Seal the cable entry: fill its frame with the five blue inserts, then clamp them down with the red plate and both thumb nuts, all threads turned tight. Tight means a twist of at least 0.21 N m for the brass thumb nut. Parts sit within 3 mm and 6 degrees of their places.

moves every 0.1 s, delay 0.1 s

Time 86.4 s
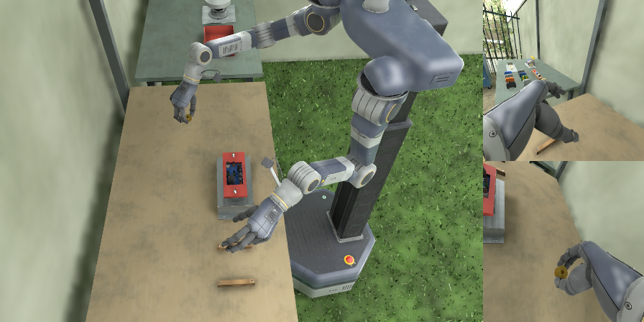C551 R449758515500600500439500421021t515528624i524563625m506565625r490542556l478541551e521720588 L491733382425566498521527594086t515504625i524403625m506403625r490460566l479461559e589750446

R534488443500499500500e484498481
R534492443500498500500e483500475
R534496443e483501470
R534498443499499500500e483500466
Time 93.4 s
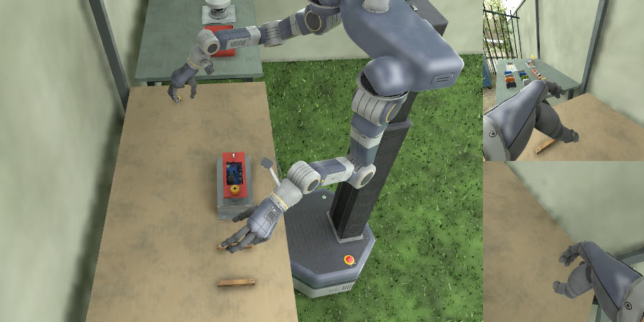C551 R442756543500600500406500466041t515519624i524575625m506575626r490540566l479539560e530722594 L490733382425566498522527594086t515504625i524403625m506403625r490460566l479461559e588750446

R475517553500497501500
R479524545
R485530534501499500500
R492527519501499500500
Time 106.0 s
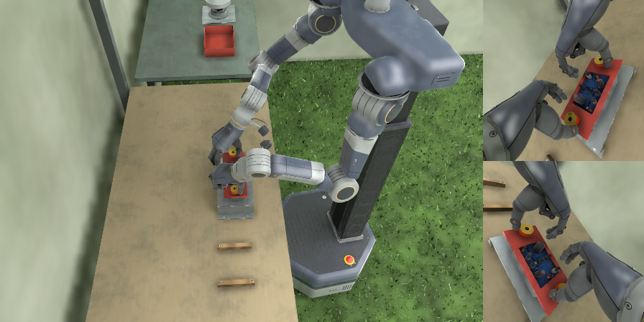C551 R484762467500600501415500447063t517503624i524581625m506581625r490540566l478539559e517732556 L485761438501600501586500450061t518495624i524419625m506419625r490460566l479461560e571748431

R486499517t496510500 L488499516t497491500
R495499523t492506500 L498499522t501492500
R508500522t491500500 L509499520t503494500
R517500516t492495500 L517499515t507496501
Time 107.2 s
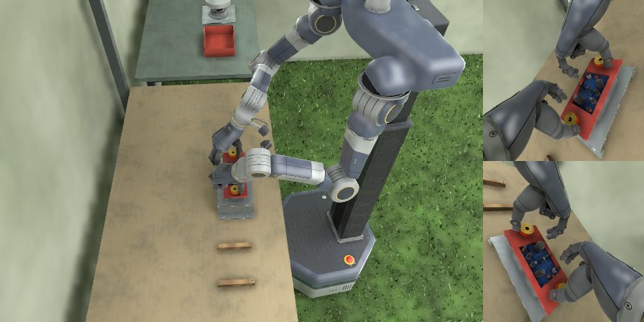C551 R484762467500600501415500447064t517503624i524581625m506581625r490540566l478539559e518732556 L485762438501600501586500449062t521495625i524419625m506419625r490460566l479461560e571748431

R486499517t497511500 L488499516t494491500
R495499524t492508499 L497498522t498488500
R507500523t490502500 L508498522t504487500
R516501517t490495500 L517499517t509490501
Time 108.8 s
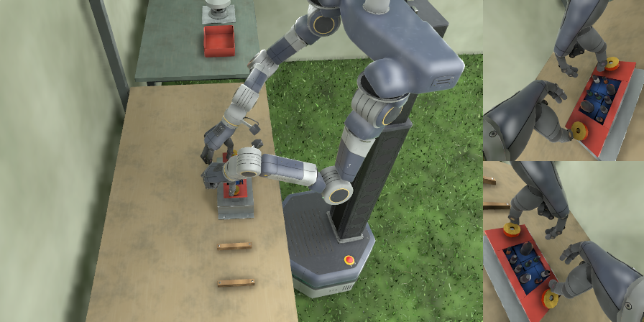C551 R478762471500600500415500448046t523520624i524581625m506581625r490540566l478539559e519733559 L479762441500600500586500449060t506494623i524419625m506419625r490460566l479461560e568747430

R522500506t493491500e508505504 L523500507t511496501
R522500496t498488500e503503499 L522500496t511503501
R515500494t502489501e501502497 L513500492t507507501
Rt506492501e500500498 L505501494t503509501
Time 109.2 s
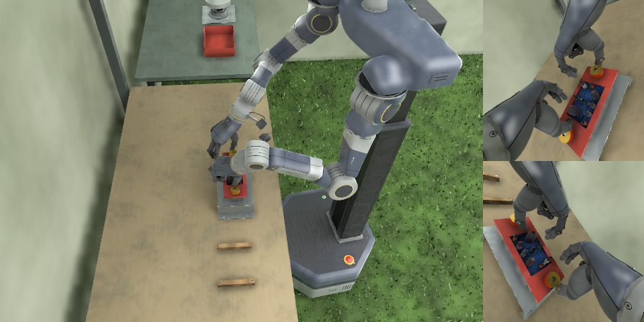C551 R484762475499600500415500448050t507516623i524581625m506581625r490540566l478539559e523735561 L486762446500600500586500449044t516478624i524419625m506419625r490460566l479461560e574749434

Rt505497501 L501501498500500500500t498506500
Rt504502500 Lt496504500
hold
Rt502505500 Lt495502500
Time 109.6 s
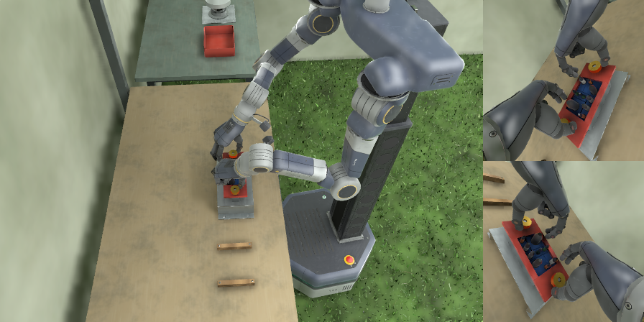C551 R486762473500600501415500448058t514508624i524581625m506581625r490540566l478539559e523735561 L488762444500600500586500449053t519486624i524419625m506419625r490460566l479461560e575749434

R501500495 L501500495t495501500
R501500486t501505500 L501500486t495501500
R497500482 L496500481
R489500484t502508500 L488500484t494499499
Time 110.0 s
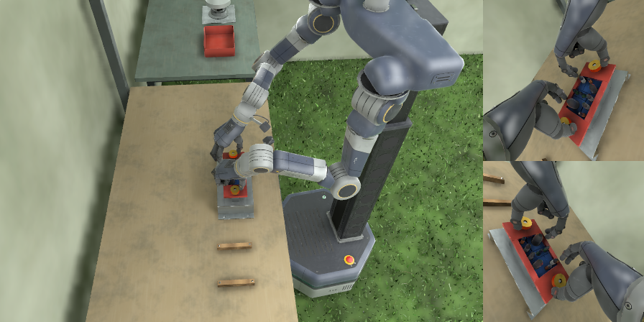C551 R486762471500600501415500448059t514507624i524581625m506581625r490540566l478539559e522735559 L488762442500600500586500449056t517489625i524419625m506419625r490460566l479461560e575749434

R482500492t501510500 L482500492e486496487
R479500502t498510500 L480500503t496494499
R484500512t496508500 L486499513t500495500
R493499521t495503500 L495498520t502496500
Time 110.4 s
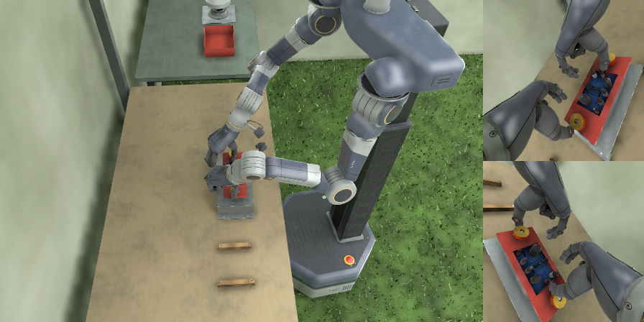C551 R480762467500600501415500448051t519515624i524581625m506581625r490540566l478539559e518733556 L481762438500600500586500449056t511490624i524419625m506419625r490460566l479461560e569747429

R501499518499500500500t496499500e506502514 L505498520t504499501
R503499508t498496500 L515499516t506500501
Rt500494500 L520500507t507503501
L521501496t507507501
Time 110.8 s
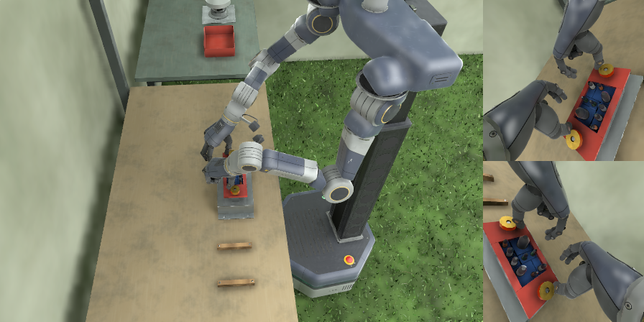C551 R478762473500600500415500448049t514517624i524581625m506581625r490540566l478539559e520733560 L481762446500600500586500449048t511482624i524419625m506419625r490460566l479461560e570748431

R501499499t501495500 L516501492t504509501
Rt501495500 Lt500510500
Rt502495500 L503500497t498507500
Rt502495500 Lt497503500
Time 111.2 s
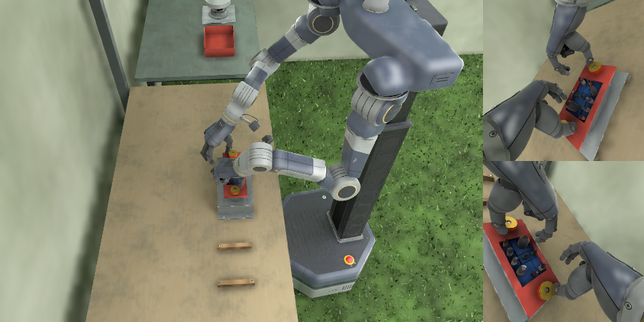C551 R478762473500600500415500448051t513515624i524581625m506581625r490540566l478539559e520733560 L487762444500600500586500449054t519488625i524419625m506419625r490460566l479461560e575749434

Rt503495500 Lt497499500
R500497501t502504500i499495500m500495500 L504497502t497490500i500505500m500505500
R497491503 L509493504t498488500
R499487504500497500500i500495500m500495500 L510489501500494500500t499489500i500505500m500505500
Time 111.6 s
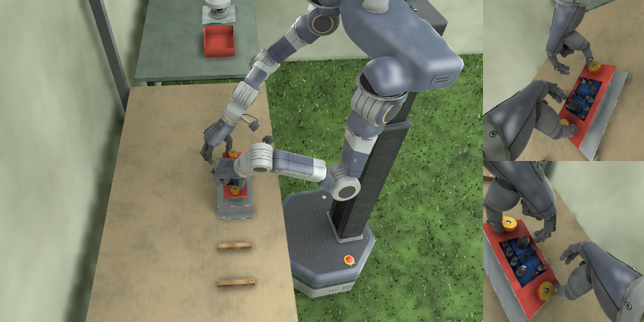C551 R477762473500600500415500448051t514514624i524580625m506580625r490540566l478539559e519733560 L488762444500600500586500449054t516489625i524420625m506420625r490460566l479461560e575749434

R508488504500490500500t500504500i500495500m500495500 L507486494500483500500t500496500i500505500m500505500
R517492503500484500500t500503500i500495500m500496500 L505490487500473500500t500499499i500501500m500501500
R522496503500480500500t500503500m500497500 L505498482500465500500t501490498i500506499m500505499r500500498l500500499
R523500504500479500500 L504505484500469500500t500496500i500502500m500502500r500500499l501500500
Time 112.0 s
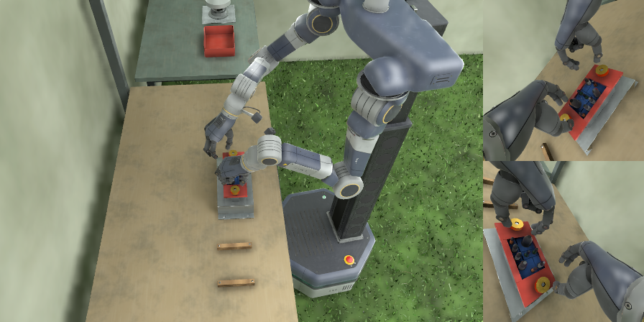C551 R480757474500600500423500436039t515519624i524573625m506573625r490540566l478539559e519732564 L491757441500600500596500471038t515479625i524426625m506426625r490460566l479461560e578749436

R523503504500480500500t500507499i500496499m500496499r500500498l500500499e505499515 L502511492499484500500t501488498i499507499m500506499r500500498l501500498
R517507502500485500500t500501500i500499500m500499500r500501500l500499500 L501512498t499505501i500499501m500500501r500500501l500500501
R508512501500493500500t500505499i500497499m500497499r500500499l501500499 L501506500500500500500l500500501
R503511500500498500500t500498501i500502501m500502501r500500501l501500501 Lt499508501
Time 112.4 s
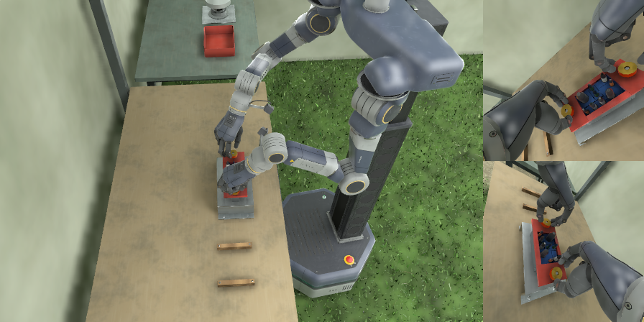C551 R489759476500600500444500417031t515524624i523570625m506570625r490540565l478539559e522732570 L492761437500600500600500500026t516472623i523431625m506430625r490460565l479461558e583750440

R500505500i500502500 L501500500t500503500
Rl500500501
hold
hold
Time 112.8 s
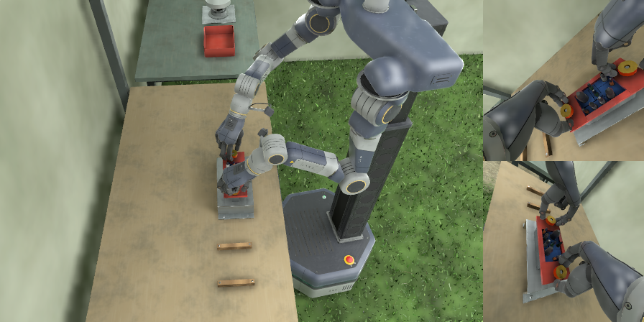C551 R490762476500600500446500416035t515522625i523572625m506572626r490540566l479539560e524733570 L492761437500600500600500499035t515479624i524428626m506429626r490460566l479461560e584750440

R502500500t500506500i500496501m500494500 L501500501t500495500i500506500m500506500
L500501501
R501501501t500506500i500495500m500494500 Lt500495500i500507499m500506499
Rt500505500i500493500m500494500 L501501500t500496500i500507499
Rt500500499i500493499m500499499 Lt500499500i500501500m501500500
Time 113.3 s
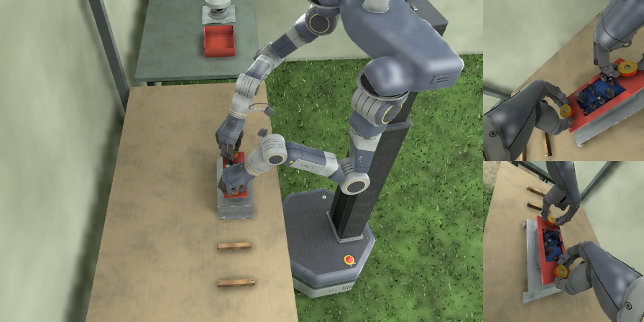C551 R490762476500600500446500416025t515527625i524567626m506567626r490540566l479539560e524733570 L491762437500600500600500499025t515474624i524434626m506434625r490460566l479461560e584750440

R502500500500502500500t500507498i500496499m500496498 L502500500500502500500t501489497i499506498m500506498r500500499l500500499
R503500501500513500500t502520493i498491496m499490495r500500497l500500498 L503500500500513500500t502477492i498512496m500512495r500500497l500500497
R504500503500526500500t503532488i498485495m499485494 L505500500500526500500t504468487i497517494m499517493l501500497
R506500503500537500500t505532487i497483494m499484493r500500497l501500497e513515478 L507500498500537500500t503470488r500500497
